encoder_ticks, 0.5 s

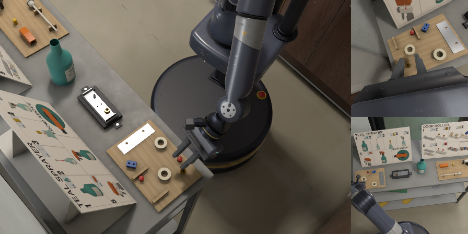R joints -28 41 96 -64 32 102, 564 149 852, 58 -23 -78, -36 -93 1, 30. Torso joints 444. Camera 985 328 1917, -43 -22 -88, -59 81 8
1727,2516,3139,1325,2416,3205,30,444

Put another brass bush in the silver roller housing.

1711,2540,3130,1300,2402,3231,30,444
